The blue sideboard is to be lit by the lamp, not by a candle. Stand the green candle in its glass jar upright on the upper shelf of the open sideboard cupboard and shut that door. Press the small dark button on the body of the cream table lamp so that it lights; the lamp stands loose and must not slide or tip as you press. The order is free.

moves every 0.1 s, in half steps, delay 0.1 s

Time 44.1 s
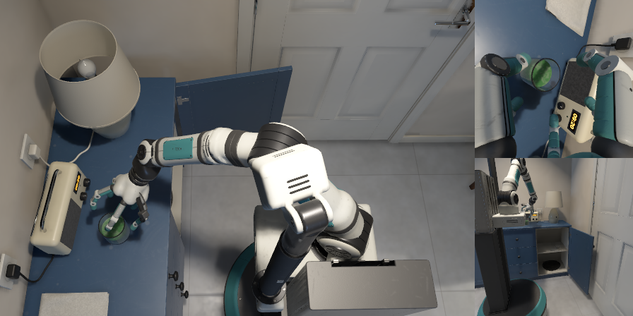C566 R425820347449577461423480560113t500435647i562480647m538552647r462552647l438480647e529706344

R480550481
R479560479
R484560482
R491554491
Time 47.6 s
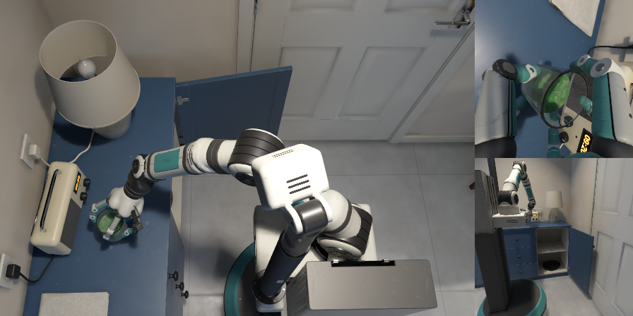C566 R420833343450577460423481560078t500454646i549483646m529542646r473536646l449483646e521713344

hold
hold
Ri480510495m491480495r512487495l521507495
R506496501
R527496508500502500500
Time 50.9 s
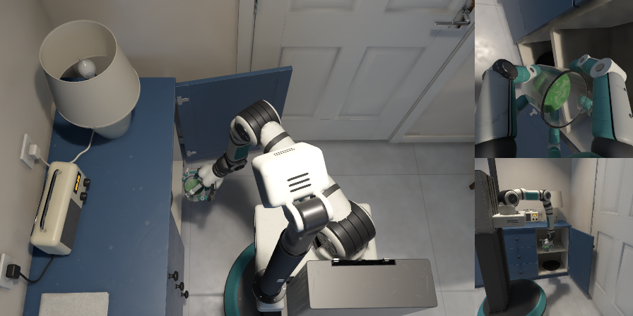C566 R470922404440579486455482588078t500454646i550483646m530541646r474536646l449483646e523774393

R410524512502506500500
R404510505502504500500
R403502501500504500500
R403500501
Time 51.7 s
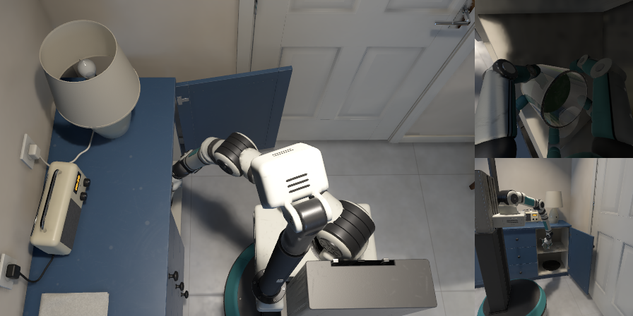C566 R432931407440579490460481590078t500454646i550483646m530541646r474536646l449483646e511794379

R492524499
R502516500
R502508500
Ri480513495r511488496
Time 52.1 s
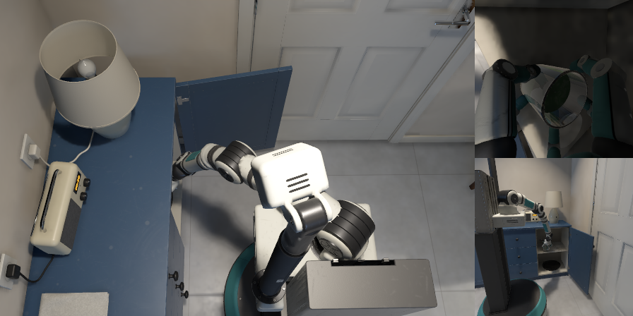C566 R431935407440579490460481590078t500454646i550483646m530542646r474536646l449483646e512800378

hold
R504502497
hold
R504504497t500508498i484509497m493484497r508490497l514503498
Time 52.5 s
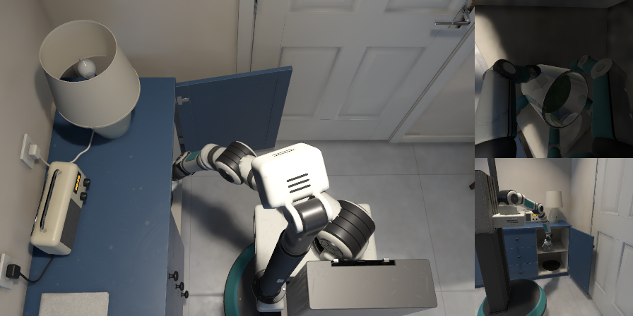C566 R430935407440579490460481590078t500455646i550483646m530542646r475537646l449484646e512800378

Rt500503499i495504499m498494499r503496499l505501499
Rt500499500i500499500m500499500r499500500l499500500
Rm500499500r499500500
Rt500499500i499500500m500499500r499500500l499499500
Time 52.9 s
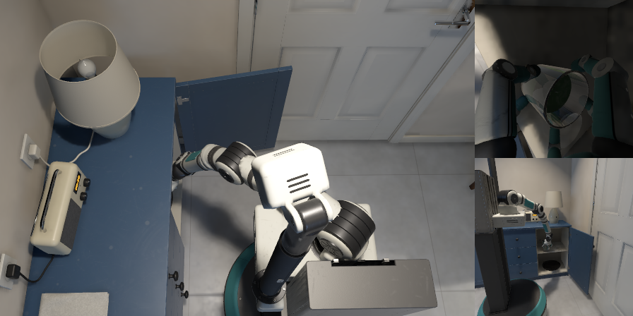C566 R430935407440579490460481590082t500454646i552482647m532544647r474538646l449484646e512800378

Rt500499500i499500500m499499500r499500500l498499500
Rt500497500i502500500m500501500r498502500l496498500
Rt500491501i505499500m502504500r493507500l494498501
Rt500488501i510498500m505507500r491510500l491497501
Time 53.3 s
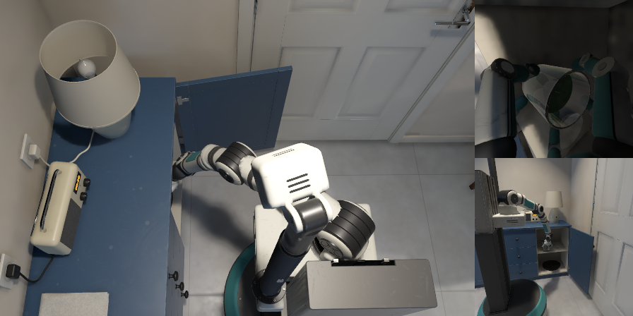C566 R431936407440579490460481590088t500450646i555482647m534547647r472541646l445482646e512801378

R502496498t500487500i511497500m507509499r491511500l490497500
Rt500491500i507498500m505506500r494508500
Ri502499500m502502500l497499500
Ri499500500m499499500
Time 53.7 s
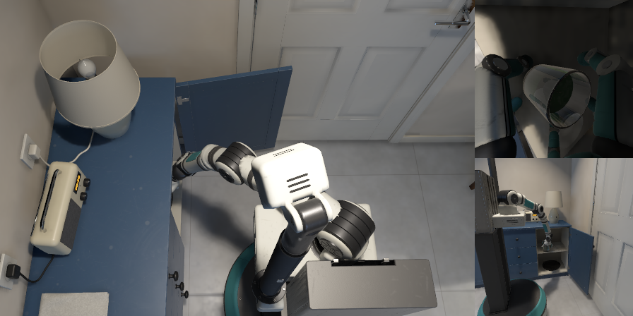C566 R431936407440579490460481590113t500437647i564479647m539554647r463552647l436479646e512800378

Ri498501500m498498500l502500500
Ri497501500
Rl503501500
hold
hold
hold
R500496498
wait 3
R500482498t500499500i501500500m501500500r499501500l499500500
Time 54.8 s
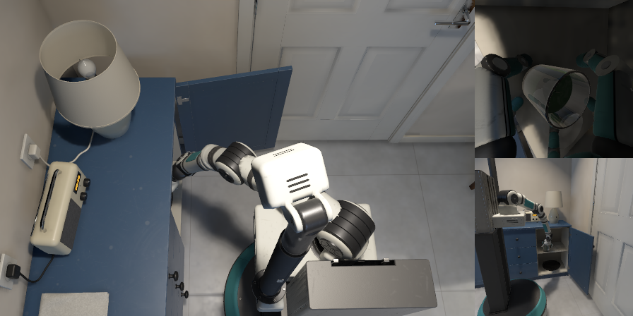C566 R431936407440579490460481590112t500437647i561480647m538552647r463552647l439480646e512800378

R502464498
R508446499t500499500
R520432501
R544424506
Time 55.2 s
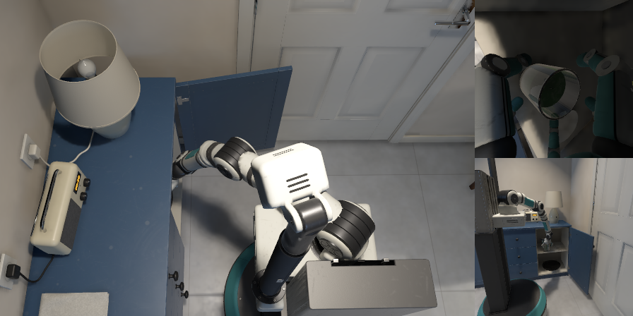C566 R432927407440579490460481590113t500436647i562480647m538552647r462552647l439480647e511787380

R569428511t500501500i498500500m499499500r501498500l502500500
R585438515t500505500i495501500m497496500r503496500l505502500
R592446518t500508500i492502500m495493500r505493500l508503500
R598456523t500510500i490503500m493492500r506491500l510503500
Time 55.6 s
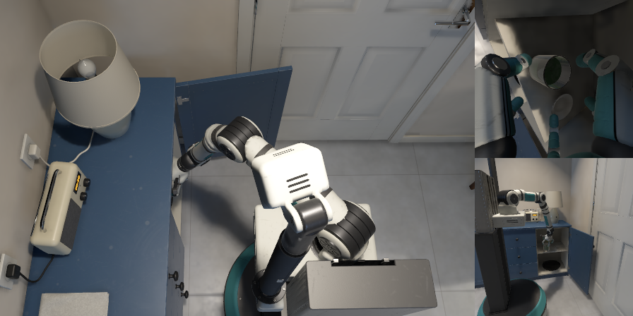C566 R449911410440579490460481590104t500440647i558481647m536549647r465549647l443482646e517768387

R600462525t500509500i489504500m493491500r507491500l511503500
R597462531500502500500t500509500i489504500m493491500r507491500l511503500
R592456536500506500500t500510500i489504500m493490500r507491500l511504500
R583448545502510500500t500511500i489503500m493490500r507490500l511504500
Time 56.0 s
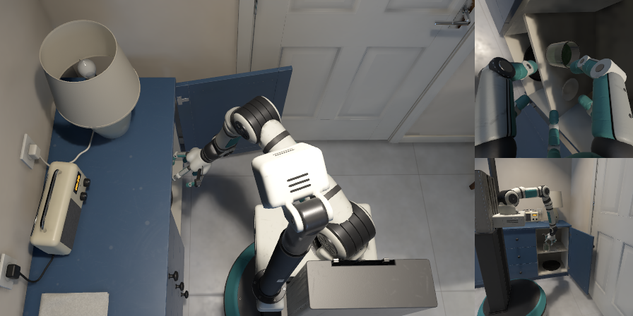C566 R468904416439579491462480590082t500450647i546485647m529540647r472539647l454485647e529757395

R571442554502514502500t500511500i489503500m493490500r507490500l511504500
R559436560502516502500t500511500i489504500m493491500r507490500l511504500
R550432565504518503500t500511500i489504500m493491500r507490500l511504500
R541430568505522505500t500511500i489504500m493490500r507490500l512504500
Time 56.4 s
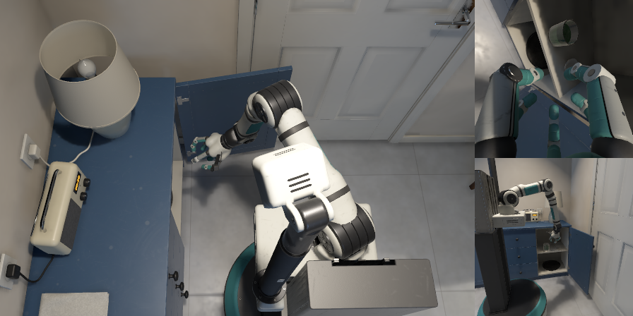C566 R482891429438578499472478594054t500465647i533489647m520528647r480528647l467490647e541745398

R537428570505524505500t500511500i488504500m493490500r507491500l512503500
R535426571503524504500t500511500i488504500m493490500r506491500l511503500
R533426571503524504500t500506499i494502499m496495499r504495499l505502499
R533428571505524505500t500504499r501498499l502501499
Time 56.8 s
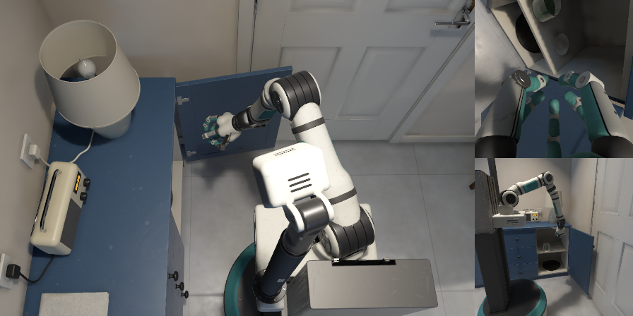C566 R491875445436576513490475596027t500478647i520494647m512517647r488517647l480493647e549734396

R533428571505524505500t500505498i493502497m496494497r504494497l507502497
R533430573505522505500t500501500i499500500m499499500r501499500l501500500
R528432574506522503500t500501500i497501499m498498499r502498499l502501499
R523438582504520503500t500506497i491503495m495492495r506492495l509503495
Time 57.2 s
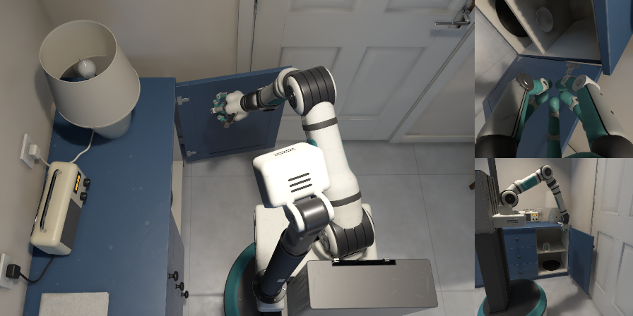C566 R498860462437573527508471595018t500482646i516495646m510514646r490514646l484495645e555727394

R516448591504516503500t500501500i499500500m500499500r500499500l501500500
R507462598504512503500t500504498i494502497m497495497r503495497l506502497
R497474600502510502500t500507496i490504494m493491494r506491494l510503494
R488488603t500497502i505499503m503504503r497504503l495499503
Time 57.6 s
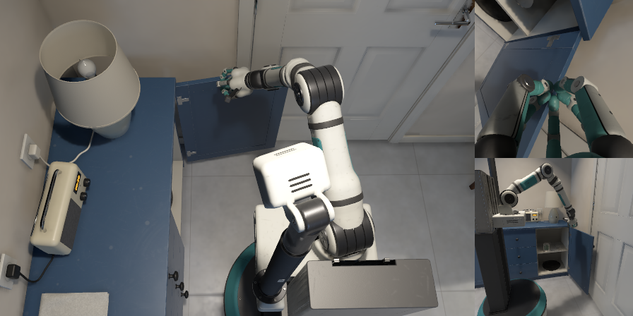C566 R500850483439571535519469593009t500486644i511496643m507509643r493510643l489496643e557730397

R484498603r496506504l493498504
R484514593
R486528577i503499501
R491544549
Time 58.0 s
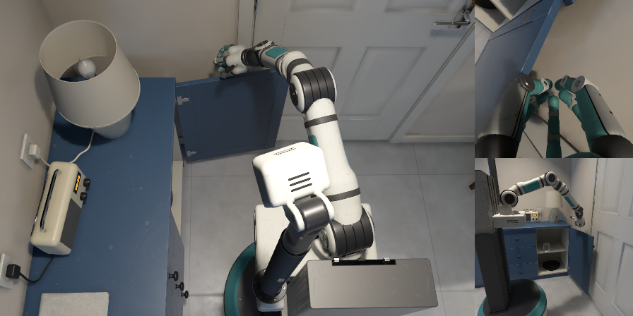C566 R496852505440571536520470593018t500482647i516495647m510514647r490514646l484494646e556747405

R497554524
R499548506
R500532498
R501512496
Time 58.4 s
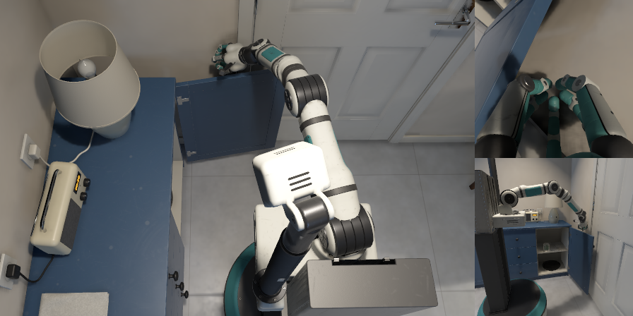C566 R495862510440571536520470593019t500482647i517495646m510514647r490514647l483494646e556758408

R501502496
hold
hold
R508502489
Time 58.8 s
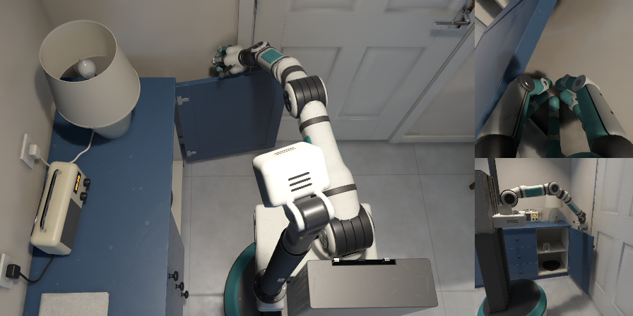C566 R495864510440571537520469593019t500482647i517495646m510514647r490514647l483494646e555758408

R515506478
R525510467
R532518458
R539528449500496502500
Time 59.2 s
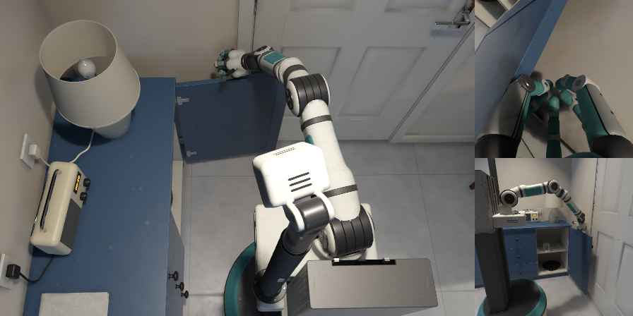C566 R500865503439571536521470593017t500485645i517495646m510514647r490514647l483494646e557753407

R542538445500494502500t500496502
R538546439500492502500t500495502
R532548430500490502500t500495502
R524522429501490504500t500499500
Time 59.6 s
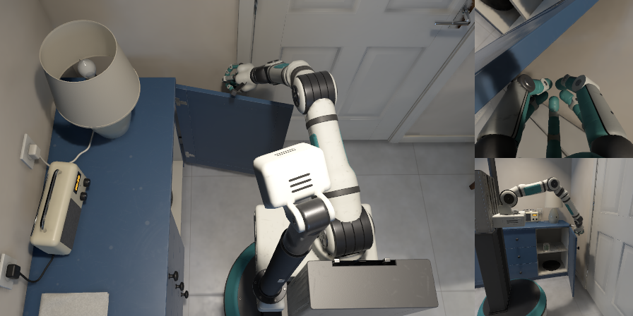C566 R506873491437571532517473595020t500481647i517495646m510514647r490514647l483494646e561750407

R520516422501490504500
R513518417499488504500t500501499
R507518414499488504500
R504516412499488504500
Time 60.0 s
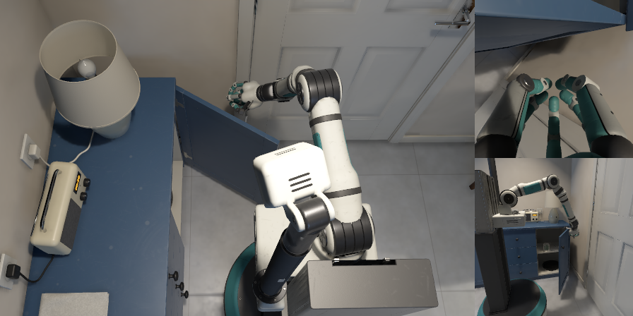C566 R509877473433569527510473596019t500482646i517495646m510514647r490514647l483494646e562746406

R498514409497486504500
R492514406497486504500
R486514405497486506500
R478512406497486506500
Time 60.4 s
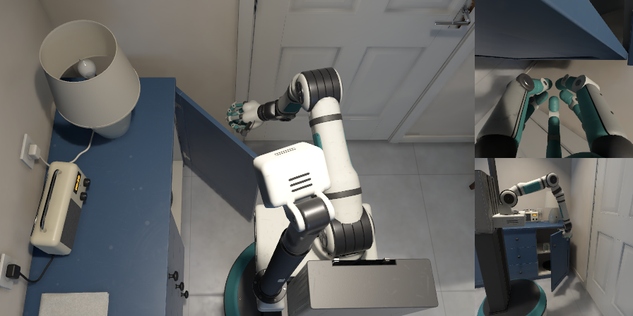C566 R507880453428567519502474597019t500482646i517495646m510514647r490514647l483494646e561743404

R474512408497486506500
R466512409497484506500
R460512410499484506500
R453510411499484504500i502497501
